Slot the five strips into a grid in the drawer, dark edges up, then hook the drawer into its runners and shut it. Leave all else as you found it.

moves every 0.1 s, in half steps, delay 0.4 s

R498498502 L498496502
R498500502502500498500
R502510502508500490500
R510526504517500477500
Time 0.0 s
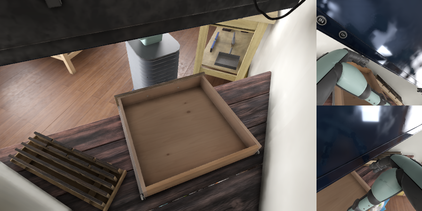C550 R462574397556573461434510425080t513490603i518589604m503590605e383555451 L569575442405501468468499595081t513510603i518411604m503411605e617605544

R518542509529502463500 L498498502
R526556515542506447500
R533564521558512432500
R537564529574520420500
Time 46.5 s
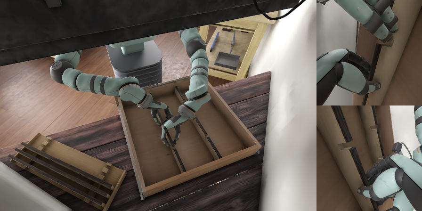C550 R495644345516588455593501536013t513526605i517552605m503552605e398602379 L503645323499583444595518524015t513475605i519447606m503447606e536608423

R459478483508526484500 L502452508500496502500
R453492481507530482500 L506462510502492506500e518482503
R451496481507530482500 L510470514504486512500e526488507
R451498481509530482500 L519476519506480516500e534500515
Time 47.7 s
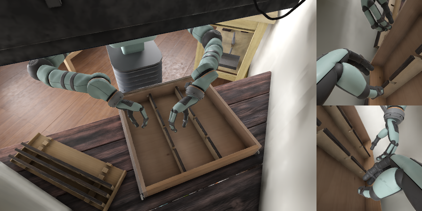C550 R473632334522588458594470485014t513526605i517553605m503552605e375601383 L510628330495587450578534553036t513485605i518436606m503437606e554602431

R453496481509532482500 L525490527509472522500
R453496481510532484500 L527488525509472522500
R453498481508532486500 L525490525509472522500
R453498481508532486500 L525490525509470522500
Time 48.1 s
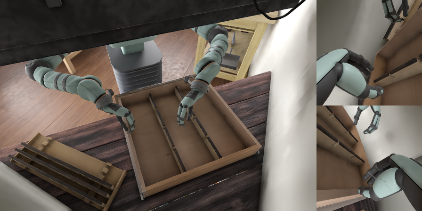C550 R462632330524587458582459461014t513526605i517553605m503552605e367606388 L516626335491589455558542570036t513485605i518436606m503437606e562601437

R453496481508532484500 L527490525509470522500
R453496481510532484500 L527488525509472524500
R453496481510532486500 L527490525509472524500
R453496479508532486500 L525490525509472522500
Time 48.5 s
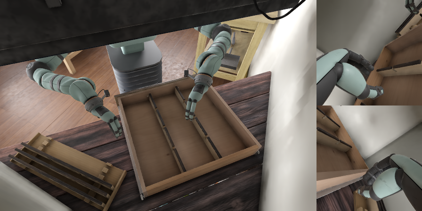C550 R452632325525587458565453440014t513526605i517553605m503552605e362612393 L522625340486590458534545583036t513485605i518436606m503437606e568602443

R455498479508532486500 L525490523509472522500
R453498481510532486500 L527490523509470522500
R453496481510532484500 L527490525509470522500
R453496481510532484500 L527488525509472522500
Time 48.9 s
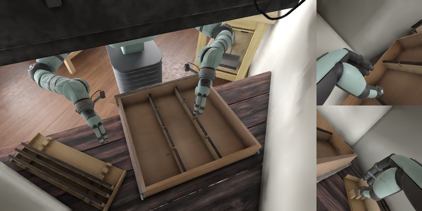C550 R441632320526587459542451423014t513526605i517553605m503552605e359616397 L528623345479589460507542590036t513485605i518436606m503437606e572604449

R453498481510532486500e502508504 L525490525509472522500
R453500481510532486500 L523492523509474520500
R453500481510532486500 L519492519506478516500
R455502481510530486500 L512494514504486510500
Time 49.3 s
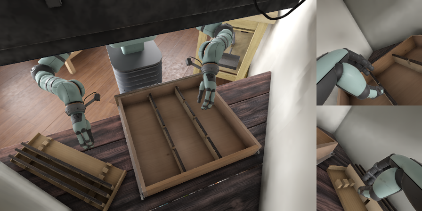C550 R431632315526587459516454413014t513526605i517553605m503552605e359620400 L533621350473588460479535591036t513485605i518436606m503437606e574606453

R453504479512530484500 L508494510502492506500
R453506479512532484500
R453506481512530484500
R460504485510526486500 L500496502500500500500
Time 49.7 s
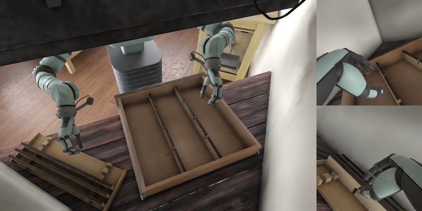C550 R420633311527587460489461409014t513526605i517553605m503552605e359622401 L538620355469586460459526587036t513485605i518436606m503437606e576606457

R466504487508524490500
R476500491506518492500
R486498494504510496500 L500498502
R494498500502504498500
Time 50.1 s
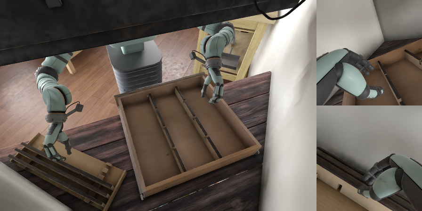C550 R410635306529587461464473411014t513526605i517553605m503552605e360624401 L539619355468586460456525587036t513485605i518436606m503437606e577606458

hold
hold
R500496502
hold
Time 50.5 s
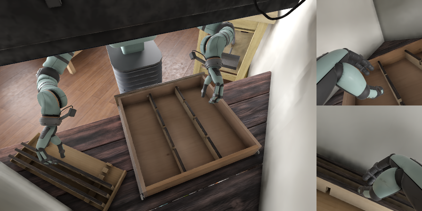C550 R406636304530588462453478414014t513526605i517553605m503552605e362624400 L539619355468586460456524587036t513485605i518436606m503437606e577606458

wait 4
R500500504498502502500
R500504504494502502500
R500510504490504504500
R502514504488506504500e502514508
R502516504490506504500e502512506
R500518504494502502500
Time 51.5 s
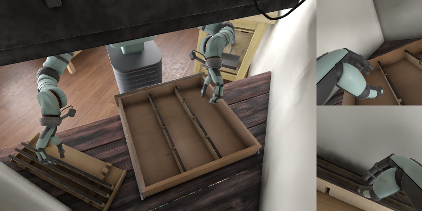C550 R405636304529587461452478415014t513526605i517553605m503552605e362625400 L539619355468586460456524587036t513485605i518436606m503437606e577606458

R500518506496498502500
R500516506496496502500
R502510506496494502500
R502506506496494502500
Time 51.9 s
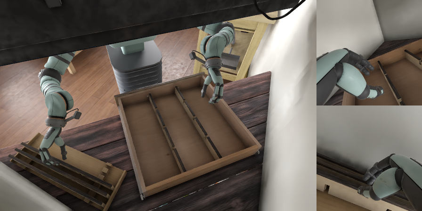C550 R406639304525585454450470419014t513526605i517553605m503552605e362627402 L539620355468586460456524587036t513485605i518436606m503437606e577606458

hold
hold
hold
Rt500506500i500495500m500495500
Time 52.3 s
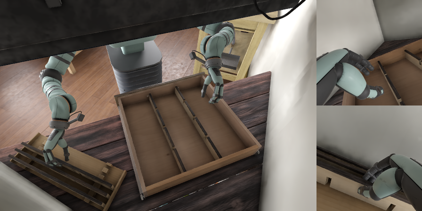C550 R406643305525584452453467418014t513526605i517553605m503552605e361629404 L539619355468586460456525587036t513485605i518436606m503437606e577606458

hold
Ri500495500m500495500
Rt500502500i500494500m500499500
Rt500508497i500495498m500497498
Rt501516494i500491496m500495497
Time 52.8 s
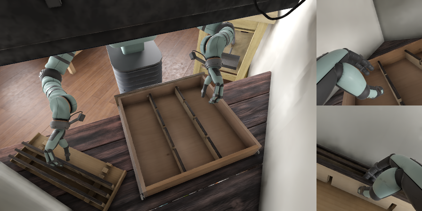C550 R406644305525584452454466418013t513527605i517552605m503552605e361629405 L539620355468586460456524587036t513485605i518436606m503437606e577606458

Rt502522490i499487493m501493496
Rt502520491i499488494
R498492502i499487495m501493497
R498484502
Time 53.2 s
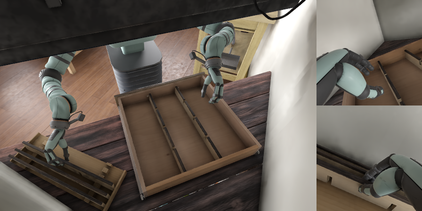C550 R406644305525584452454466418006t513530605i518548606m503549606e361629405 L539619355468586460456524587036t513485605i518436606m503437606e577606458

R500472502
R500462502
R500452502
R500446504
